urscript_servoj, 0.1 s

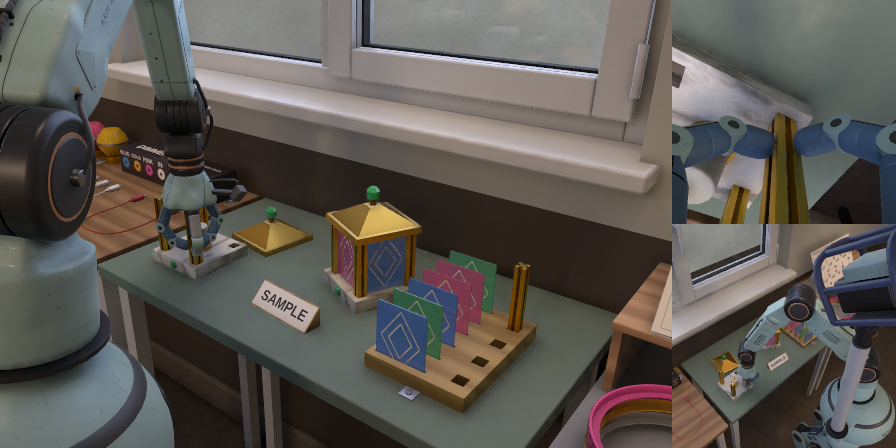R joints -35 40 108 -10 26 -136, 362 279 47, -1 0 -100, -100 0 1, 16, tips 0 -15 131, 15 8 131, -14 8 131. Torso joints 277. Base. Camera -244 -576 547, 69 60 -41, 65 -76 -1
servoj([-0.6148, 0.6966, 1.8885, -0.1671, 0.4605, -2.3809])
rq_move(226)
set_thumb([0.000, -0.015, 0.131])
set_index([0.015, 0.008, 0.131])
set_middle([-0.014, 0.008, 0.131])
set_torso([0.277])
set_base([0.000, 0.000, 0.0000])

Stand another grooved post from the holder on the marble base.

servoj([-0.6130, 0.7195, 1.8809, -0.1709, 0.4478, -2.3789])
rq_move(253)
set_thumb([0.000, -0.012, 0.129])
set_index([0.004, 0.005, 0.125])
set_middle([-0.003, 0.004, 0.124])
